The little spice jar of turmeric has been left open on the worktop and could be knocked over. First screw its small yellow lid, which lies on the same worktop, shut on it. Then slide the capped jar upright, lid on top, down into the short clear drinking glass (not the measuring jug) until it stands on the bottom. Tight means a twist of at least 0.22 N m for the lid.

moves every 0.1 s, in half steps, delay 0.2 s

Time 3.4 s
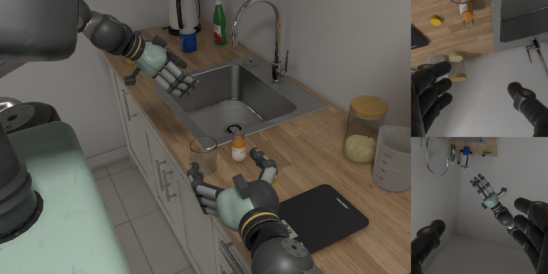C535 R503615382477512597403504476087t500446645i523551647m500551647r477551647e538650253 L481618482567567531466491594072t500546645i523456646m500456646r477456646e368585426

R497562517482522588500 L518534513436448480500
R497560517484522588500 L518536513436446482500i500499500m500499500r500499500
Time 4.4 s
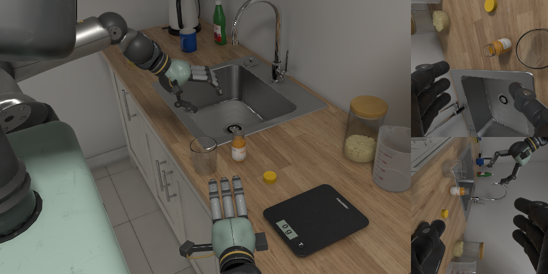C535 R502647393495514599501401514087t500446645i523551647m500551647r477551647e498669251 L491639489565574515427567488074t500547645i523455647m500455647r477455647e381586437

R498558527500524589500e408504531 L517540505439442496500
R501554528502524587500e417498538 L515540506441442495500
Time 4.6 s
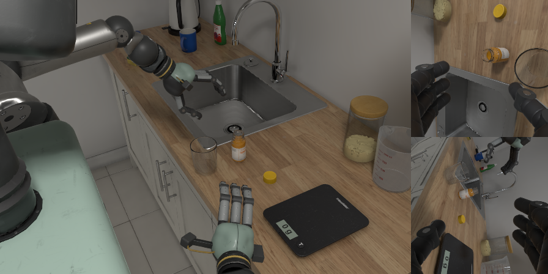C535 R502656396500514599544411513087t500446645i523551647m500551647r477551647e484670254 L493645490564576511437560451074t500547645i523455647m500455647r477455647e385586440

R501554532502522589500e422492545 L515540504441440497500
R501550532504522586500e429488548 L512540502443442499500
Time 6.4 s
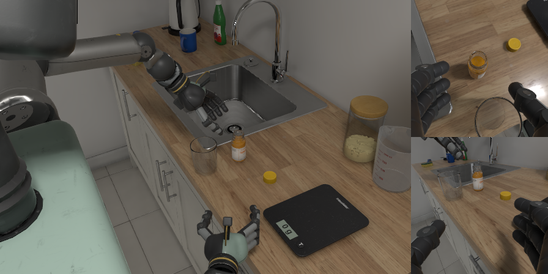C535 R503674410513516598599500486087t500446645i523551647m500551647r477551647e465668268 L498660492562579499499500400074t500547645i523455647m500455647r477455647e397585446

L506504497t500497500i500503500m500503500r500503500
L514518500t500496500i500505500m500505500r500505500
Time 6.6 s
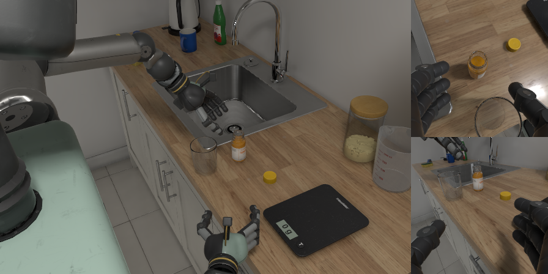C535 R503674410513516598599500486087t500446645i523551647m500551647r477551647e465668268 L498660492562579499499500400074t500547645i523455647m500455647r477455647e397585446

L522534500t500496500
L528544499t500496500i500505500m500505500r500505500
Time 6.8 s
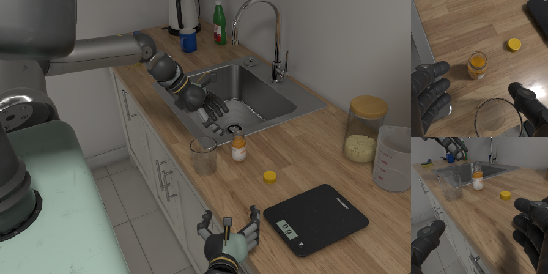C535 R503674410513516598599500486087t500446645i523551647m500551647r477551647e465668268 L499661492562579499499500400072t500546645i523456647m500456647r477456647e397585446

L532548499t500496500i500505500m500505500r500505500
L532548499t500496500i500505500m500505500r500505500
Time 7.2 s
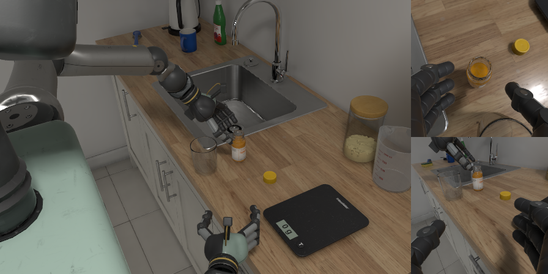C535 R503674410513516598599500486087t500446645i523551647m500551647r477551647e465668268 L507673493562579499498500400061t500541645i523462647m500462647r477462647e407586450

L515528495t500499500
L510518496t500499500
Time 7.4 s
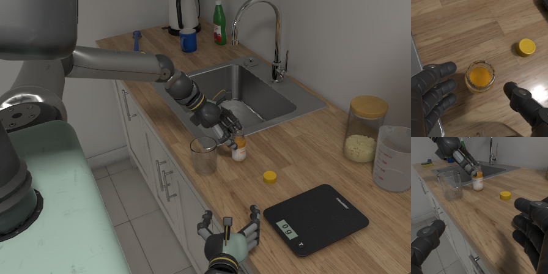C535 R503674410513516598599500486087t500446645i523551647m500551647r477551647e465668268 L510678493562579499498500400057t500539645i523464647m500464647r477464647e411587450

L506510497
hold
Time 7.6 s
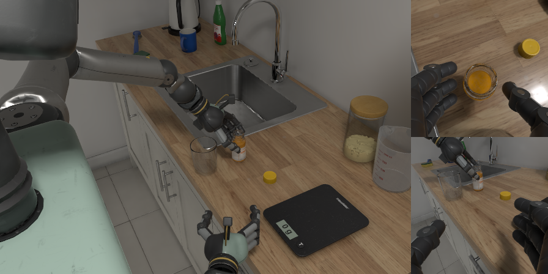C535 R503674410513516598599500486087t500446645i523551647m500551647r477551647e465668268 L511680493562579499498500400057t500539645i523464647m500464647r477464647e413587451

hold
hold
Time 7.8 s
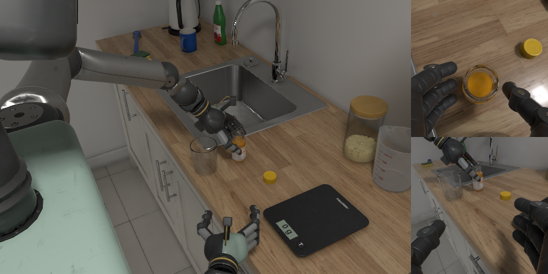C535 R503674410513516598599500486087t500446645i523551647m500551647r477551647e465668268 L511681492562579499498500400057t500538645i523464647m500464647r477464647e413587451

L502496498t500497500i500503500m500503500r500503500
Lt500493500i500507500m500507500r500507500
Lt500490500i500510500m500510500r500510500
Lt500497500i500501500m500501500r500501500
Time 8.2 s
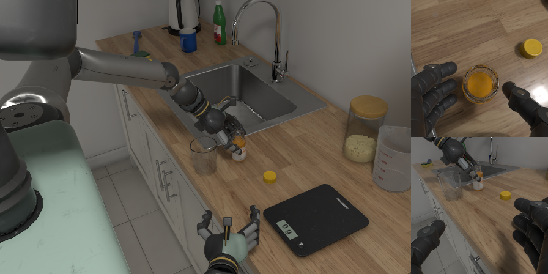C535 R503674410513516598599500486087t500446645i523551647m500551647r477551647e465668268 L512681493562579499499500400056t500538645i523464647m500464647r477464647e413587451

Lt500489498i500505499m500505499r500505499
Lt500498500i500502500m500502500r500502500
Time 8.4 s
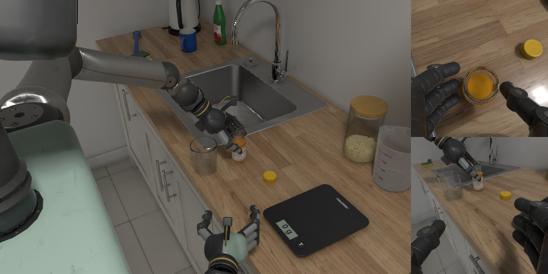C535 R503674410513516598599500486087t500446645i523551647m500551647r477551647e465668268 L512681493562579499499500400044t500532645i523470647m500471647r477471647e413587451

Lt500498500i500502500m500502500r500502500
L500496498t500493498i500504499m500504499r500504499
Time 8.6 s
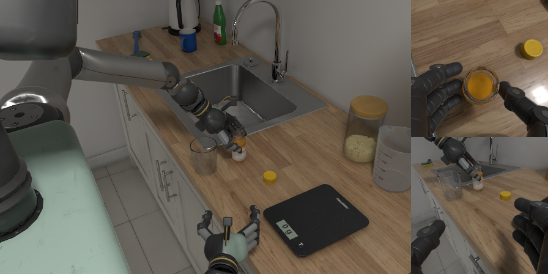C535 R503674410513516598599500486087t500446645i523551647m500551647r477551647e465668268 L512681493562579499498500400043t500531645i523470647m500470647r477470647e413587451

L499486496t500484495i500507498m500508498r500507498
L499474494t500482494i500508498m500509498r500508498
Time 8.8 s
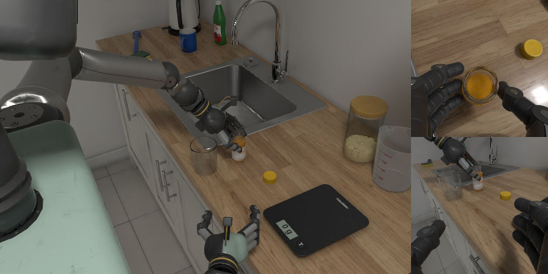C535 R503674410513516598599500486087t500446645i523551647m500551647r477551647e465668268 L512681493562579499499500400040t500529645i523472647m500471647r477472647e413587451

L500458486500502500500i500507499m500512498r500507499
L502450473500504500500t500488497m500514497
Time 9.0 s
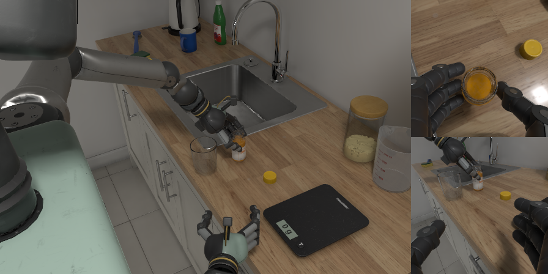C535 R503675410513516598599500486087t500446645i523551647m500551647r477551647e465668268 L512680492562579499499500400037t500526644i523475646m500471647r477475646e413587451

L506454450500508500500t500491498i500503500m500514497r500505499
L509468428500510500500t500492498m500509498r500504499
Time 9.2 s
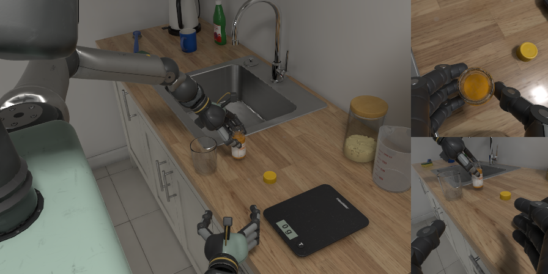C535 R503674410513516598599500486087t500446645i523551647m500551647r477551647e465668268 L512675491562579499498500400036t500524644i523477645m500470647r477476646e410586450

L507484416500512500500t500493499i500501500r500502500
L502496411500512500500t500495499i500499500m500507499r500501500
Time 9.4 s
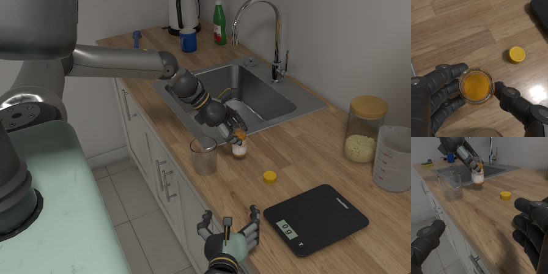C535 R503674410513516598599500486087t500446645i523551647m500551647r477551647e465668268 L513671485562579497494500400036t500525644i523478646m500471647r477477646e407585450

L494502412500512500500t500496499
L484504413500512500500t500496499i500499500m500506499r500501500
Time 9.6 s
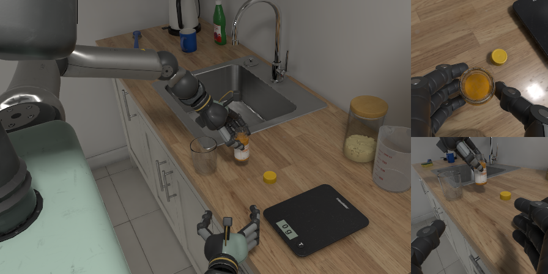C535 R503674410513516598599500486087t500446645i523551647m500551647r477551647e465668268 L513670475561579494490500400037t500526644i523478646m500471647r477476646e405585449

L474510415500514500500t500497499i500499500m500506499r500499500
L469514420500512500500t500498500m500505499
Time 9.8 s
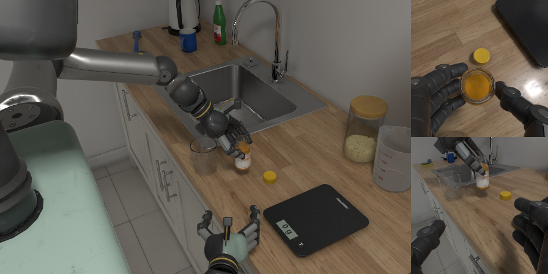C535 R503674410513516598599500486087t500446645i523551647m500551647r477551647e465668268 L513670468561579492487500401037t500526645i523477646m500471647r477476646e403586448

L473522435500508500500
L479530449m500507498
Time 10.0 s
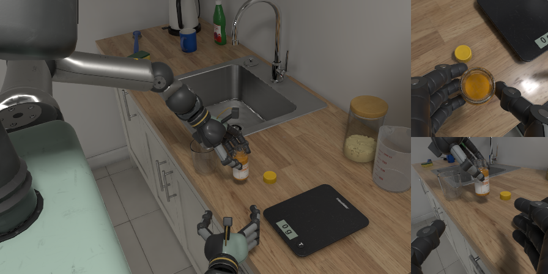C535 R503674410513516598599500486087t500446645i523551647m500551647r477551647e465668268 L510672457560579489481501402038t500526645i523476646m500471647r477476646e398586446

L487530468t500496499r500501500
L493526483500502500500
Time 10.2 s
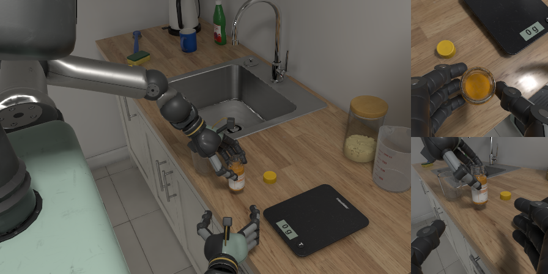C535 R503674410513516598599500486087t500446645i523551647m500551647r477551647e465668268 L507675450560579487479501402038t500527645i523476646m500471647r477475646e397586446

L496518490m500506499
L497510494t500496499
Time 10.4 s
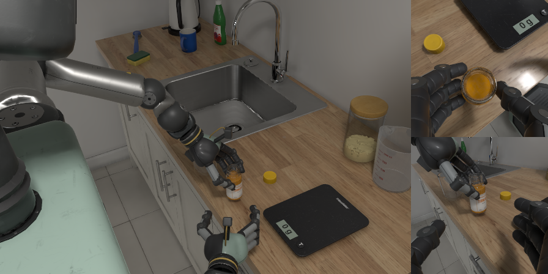C535 R503674410513516598599500486087t500446645i523551647m500551647r477551647e465668268 L506678448560579487478500402038t500527645i523476646m500471647r477476646e397586446

hold
hold
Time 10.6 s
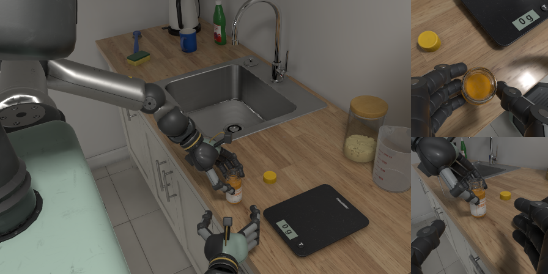C535 R503675410513516598599500486087t500446645i523551647m500551647r477551647e465668268 L506680447560579487478500403038t500527645i523476646m500471647r477476646e397587446

Lt500497499
L500500498
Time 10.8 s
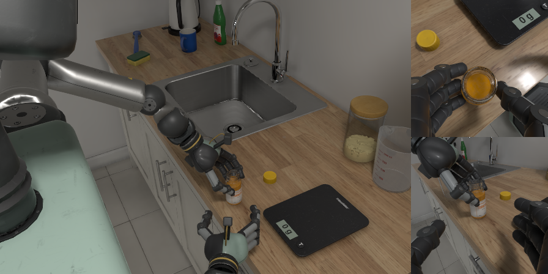C535 R503674410513516598599500486087t500446645i523551647m500551647r477551647e465668268 L506681447560579487478501403038t500527645i523476646m500471647r477476646e397587446

hold
hold
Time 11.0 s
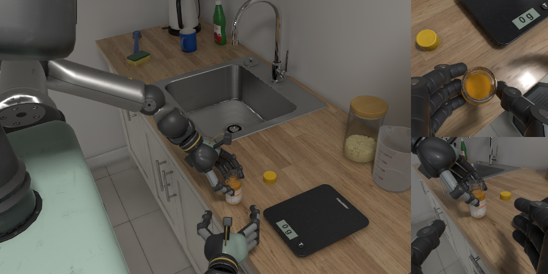C535 R503674410513516598599500486087t500446645i523551647m500551647r477551647e465668268 L506681447560579487478501403038t500527645i523476646m500471647r477476646e397587446

Re531506491 Lt500495499i500501500
Re562512482
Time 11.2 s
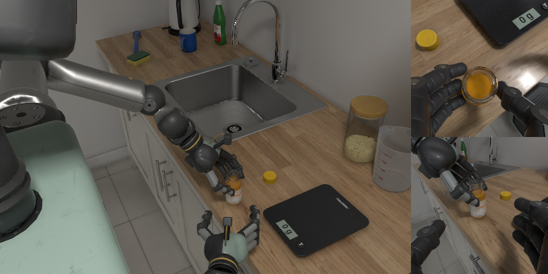C535 R503674410513516598599500486087t500446645i523551647m500551647r477551647e465668268 L506681447560579487478501403038t500527645i523476646m500472647r477476646e397587446

R500496498e572510482 Lm500506499
Re573506486
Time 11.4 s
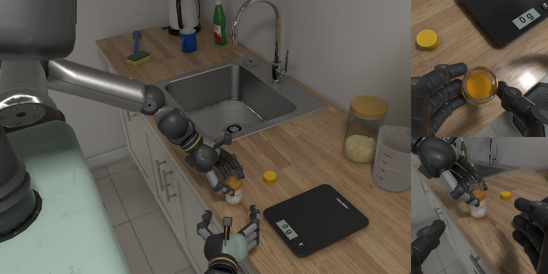C535 R503674410513516598599500486087t500446645i523551647m500551647r477551647e472669266 L506681447560579487478501403038t500527645i523476646m500472647r477476646e397587446

Re573502490 L500498498
Re560500494 Lt500497499m500503499
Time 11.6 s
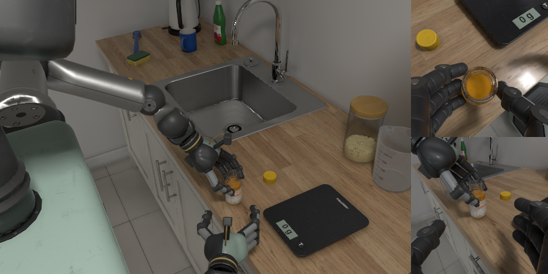C535 R503674410513516598599500486087t500446645i523551647m500551647r477551647e480670264 L506681447560579487478501403037t500527645i523477646m500472647r477476646e397587446

R498498498502500502500 Lt500499500m500501500
Lt500501500i500499500m500499500r500499500
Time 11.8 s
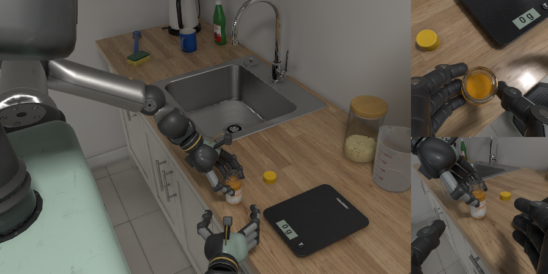C535 R503674410514516598599500486087t500446645i523551647m500551647r477551647e487670263 L506681447560579487478501403037t500527645i523477646m500472647r477476646e397587446

hold
R499498496500500498500 Lt500501500i500498500m500499500r500498500
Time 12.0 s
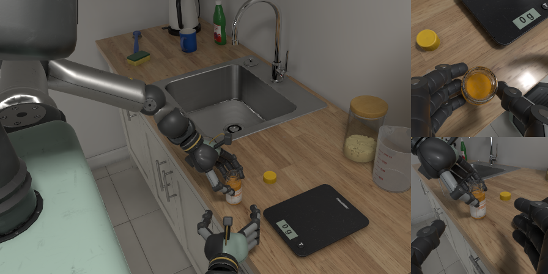C535 R503674410513515598599501486087t500446645i523551647m500551647r477551647e487670263 L506681447560579487478500403038t500527645i523477646m500471647r477476646e397587446

Lt500502500i500498500m500499500r500498500
L500492498t500505500i500495500m500495500r500495500
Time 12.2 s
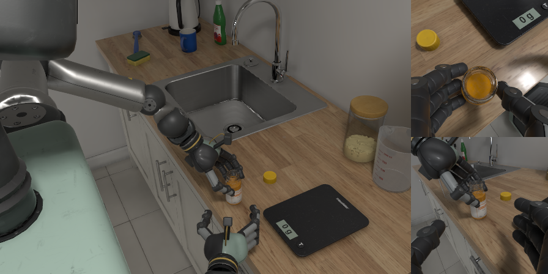C535 R503674410513515598599501486087t500446645i523551647m500551647r477551647e487670263 L506681447560579487478500403040t500528645i523476646m500470647r477476646e397587446

L498476498t500509500i500491500m500492500r500491500
L495454497503502506500t500511500i500488501m500490500r500488501
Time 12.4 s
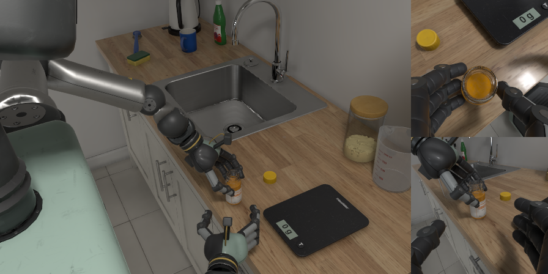C535 R503674410514515598599500486087t500446645i523551647m500551647r477551647e487670263 L506681447560579487478500403041t500529645i523475646m500470647r477474646e397587446

L495434497507504515500t500511500i500488501m500491500r500488501
R498498502 L503422504510506525500m500495500
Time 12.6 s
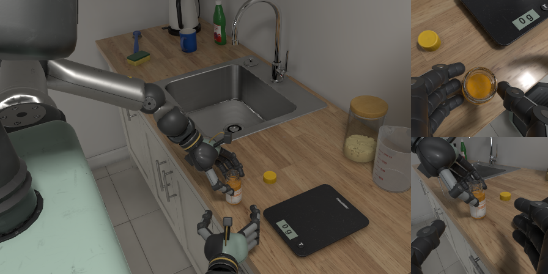C535 R503674410514515598599500486087t500446645i523551647m500551647r477551647e487670263 L505678447559580487478500403050t500533645i523470646m500465647r477470646e396586445

R502500510 L521416517513508530500i500495500m500498500r500496500
R504502522 L544428533514510534500t500502500
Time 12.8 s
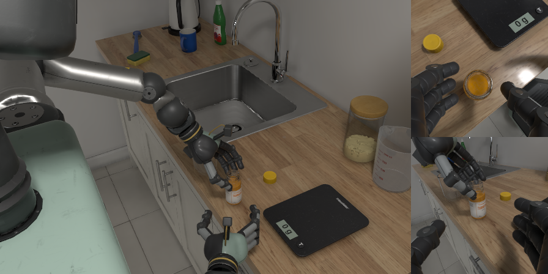C535 R503674410514515598599500486087t500446645i523551647m500551647r477551647e487670263 L505670447554584488476502403061t500539645i523463647m500460647r477462647e398585446

R503506534 L573460549512510537500
R503506542 L590492556512510537500e684474523
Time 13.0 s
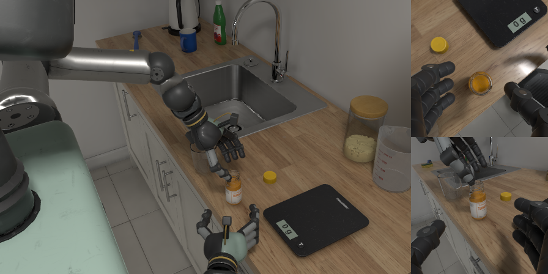C535 R503675411514515598599500486087t500446645i523551647m500551647r477551647e487670266 L508661450543590491472503404065t500542645i523461647m500459647r477460647e408583450

R503506542 L598508557512510537500e695470505
R502504538 L587520547512510535500e687464482
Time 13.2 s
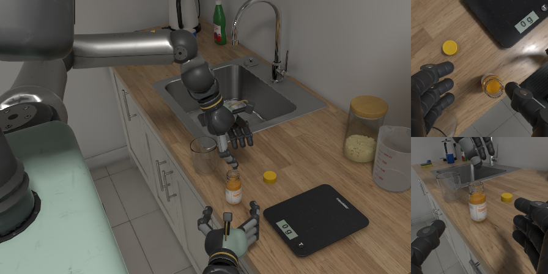C535 R504676416514515598599500486087t500446645i523551647m500551647r477551647e487669270 L516659456531595493468503405065t500542645i523460647m500459647r477460647e427581453

R501504530 L562538530511508531500e655480469
R498502525 L540542522510506523500e624492464
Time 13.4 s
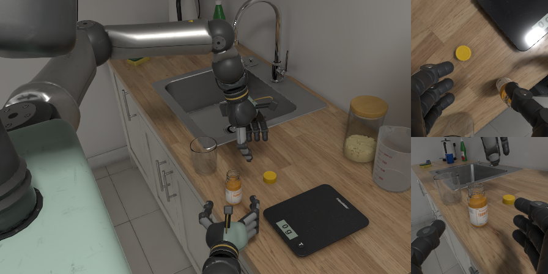C535 R504676420514515598599500486087t500446645i523551647m500551647r477551647e487669273 L524660461521598495465502406065t500542645i523460647m500459647r477460647e438579453

R497500519 L518542509507504517500e584500470
R496502511 L505530503506504511500
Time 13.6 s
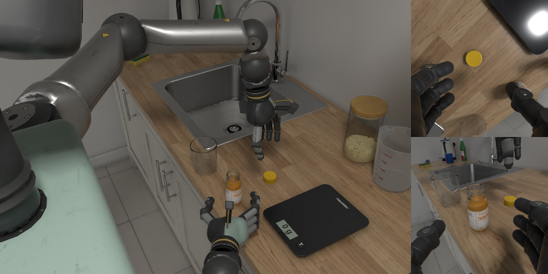C535 R505677425514515598599500486087t500446645i523551647m500551647r477551647e488668278 L532666466507600498461501408065t500542645i523460647m500459647r477460647e461576447

hold
L499502496
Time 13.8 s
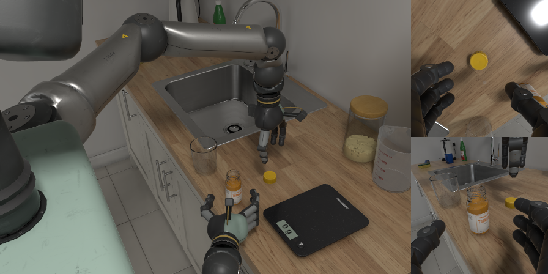C535 R505677427514515598599500486087t500446645i523551647m500551647r477551647e488668280 L533670467501600500460500408065t500542645i523460647m500459647r477460647e466576445

hold
hold
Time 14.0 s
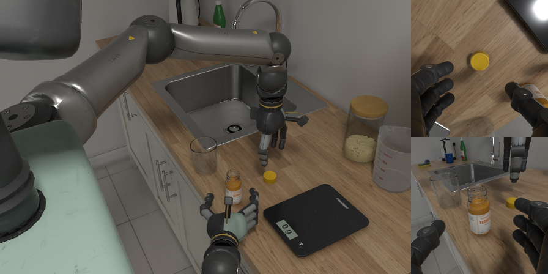C535 R504678427514515598599500486087t500446645i523551647m500551647r477551647e488668280 L533671467500600500459500409065t500542645i523460647m500459647r477460647e467576445

Re523498502
R500496498e553496502
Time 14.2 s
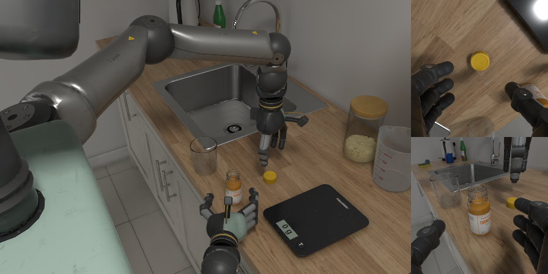C535 R504678427514515598599500486087t500446645i523551647m500551647r477551647e488668280 L533671467500600501459501409065t500542645i523460647m500459647r477460647e467576445

Re571490503
R500498498e574486506
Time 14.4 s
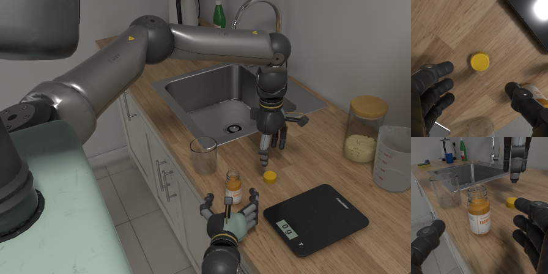C535 R504678427514515598599500486087t500446645i523551647m500551647r477551647e489668280 L533671467500600501459501409065t500542645i523460647m500459647r477460647e467576445

Re573480510
Re571476513
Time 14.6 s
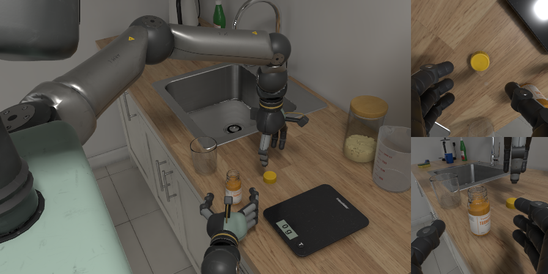C535 R505677427514515598599500486087t500446645i523551647m500551647r477551647e501666280 L533671467500600501459501409065t500542645i523460647m500459647r477460647e467577445

R497498496500498500500e570472517
R498498498e566470520
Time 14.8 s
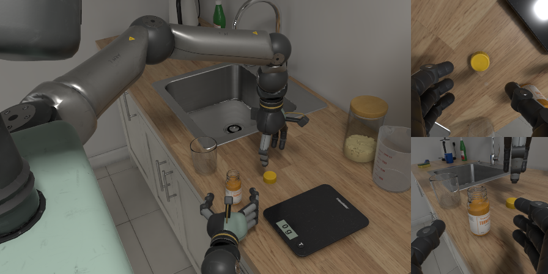C535 R505677427514515598599500486087t500446645i523551647m500551647r477551647e509664281 L533671467500600501459501409065t500542645i523460647m500459647r477460647e467576445

Re563466524
Rt500501500i500499500m500499500r500499500e559462529 Lt500499500i500501500m500501500r500501500
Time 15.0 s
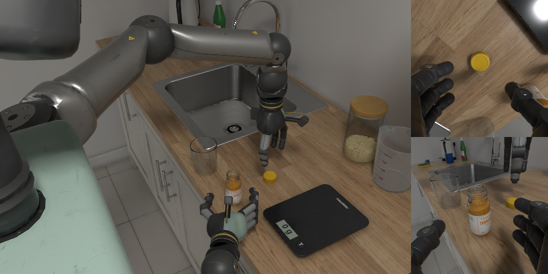C535 R504678427513516598599500487087t500446645i523551647m500551647r477551647e516660283 L533671467500600501459501409065t500542645i523460647m500459647r477460647e467577445

R499504506t500505500i500496500m500496500r500496500e535472529 L501512496t500496500i500504500m500504500r500504500
R501514516t500508500i500492500m500492500r500492500e505486530 L505532493t500495500i500505500m500505500r500505500
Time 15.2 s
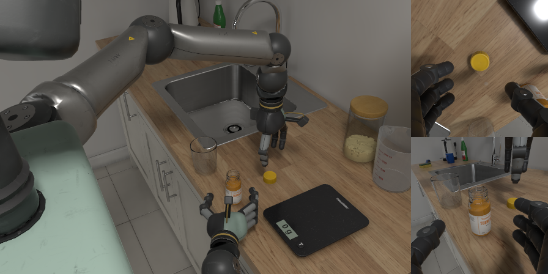C535 R505678427513516598599500487087t500446645i523551647m500551647r477551647e522657285 L533671467500600501459501409065t500542645i523460647m500459647r477460647e467577445

R501520528t500511500i500490500m500490500r500490500e485494533 L505552493t500495500i500505500m500505500r500505500
R502524538t500510500i500489500m500489500r500489500e478496540 L503564493500500500500t500495500i500505500m500505500r500505500
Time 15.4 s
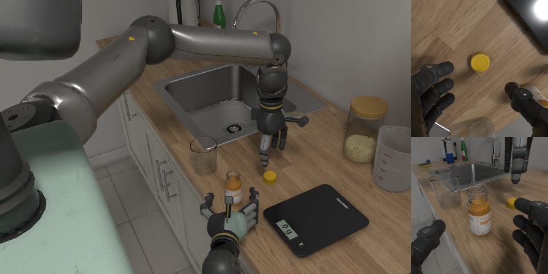C535 R505679428513515598599500487083t500448645i523549647m500549647r477549647e523655288 L534674467500600501459501409062t500541645i523461647m500461647r477462647e468578445

R503520542t500508500i500495500m500495500r500495500e475494545 L501562496t500499500i500501500m500501500r500501500
R503514544t500506500i500495500m500495500r500495500e475490545 L499550496t500492498i500504499m500504499r500504499
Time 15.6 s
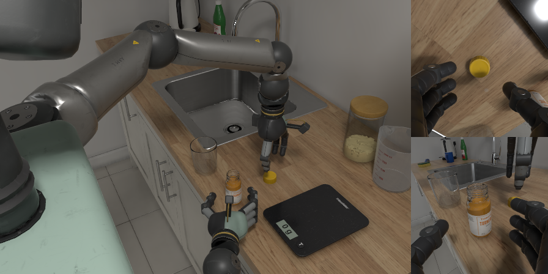C535 R505681432513515598599500487071t500454645i523543647m500543647r477543647e521655292 L535680466500600501459500409056t500538645i523464647m500464647r477464647e470582444

R504510538t500501500i500495500m500495500r500495500e476488542 L499534496t500498500i500502500m500502500r500502500
R503506530i500499500m500499500r500499500e480488538 L499522496t500495499i500503499m500503499r500503499
